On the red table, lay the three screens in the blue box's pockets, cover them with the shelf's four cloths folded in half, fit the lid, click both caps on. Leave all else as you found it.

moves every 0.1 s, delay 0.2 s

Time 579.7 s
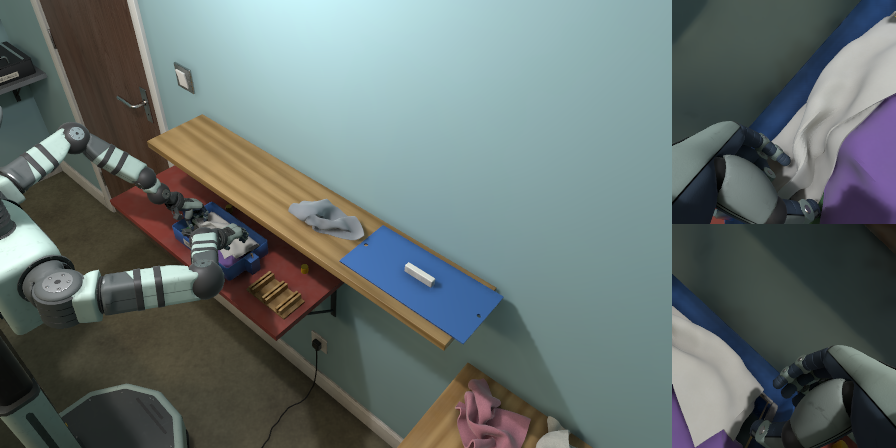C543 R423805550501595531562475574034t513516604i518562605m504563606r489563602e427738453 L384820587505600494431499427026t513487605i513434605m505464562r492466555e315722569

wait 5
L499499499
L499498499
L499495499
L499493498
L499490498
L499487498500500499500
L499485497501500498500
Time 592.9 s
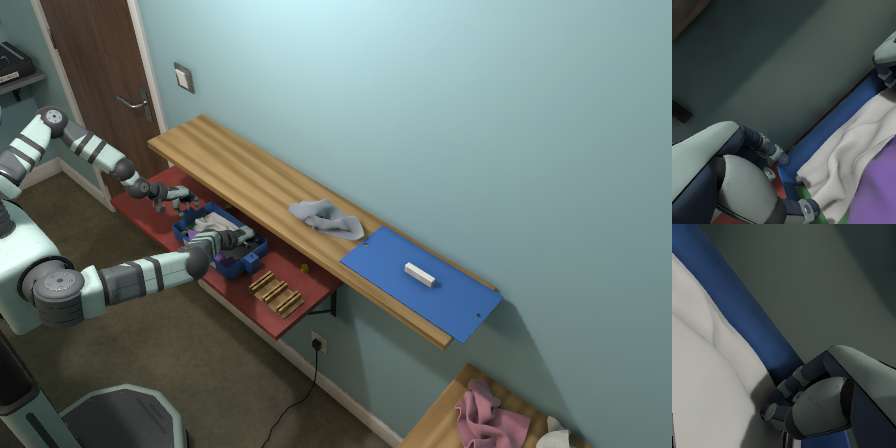C543 R432824566521595524560468573000t513531604i513548606m505537562r491534556e414749475 L381802583524597504433520428026t513487605i513434605m505464562r492466555e302711572

R502500497t498497501
hold
hold
hold
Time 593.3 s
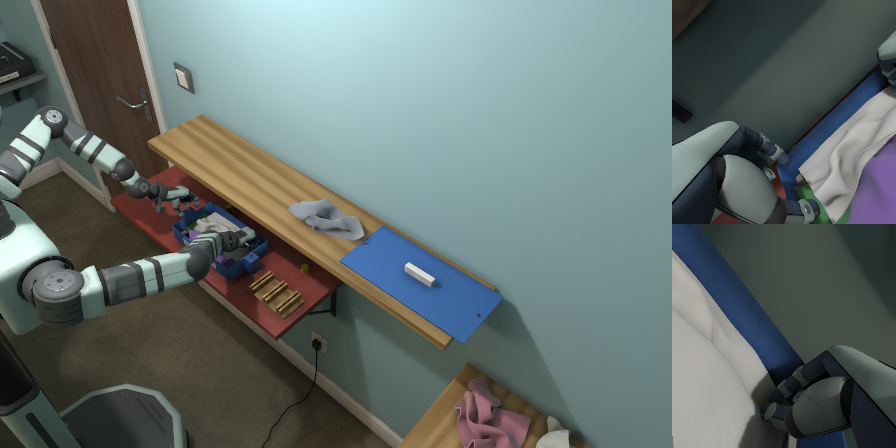C543 R433824565521595524560468573000t513531605i513548606m505537562r491534556e415748474 L381801583524597504433520428026t513487605i513434605m505464562r492466555e302711572

Rt498497500
R500499498
R500497498
R499495498t498497501
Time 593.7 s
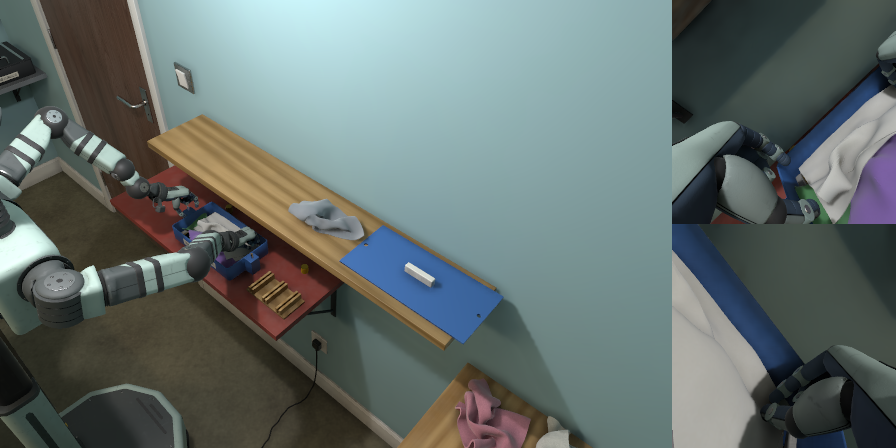C543 R433824565521595524560468573000t513531604i513548606m505537562r491534556e414748474 L381802583524597504433520428026t513487605i513434605m505464562r492466555e302711572

R498491498
R497487498500500501500t501501500
R496486497499500502500
R495487495498500502500
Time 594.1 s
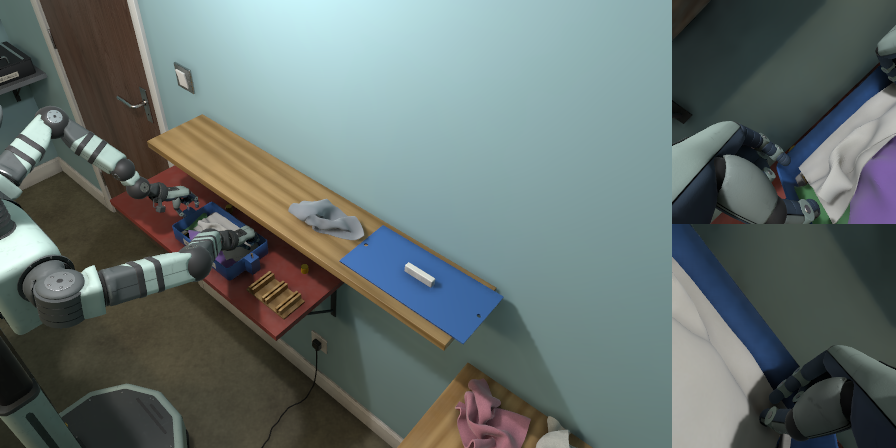C543 R433822564521595524560468573001t511528605i513548606m505537562r491534556e415747473 L381802583524597504433520428026t513487605i513434605m505464562r492466555e302711572

R494487494497500503500
R494488493496501504500t500501500
R493488494496501504500
R492489494495500504500
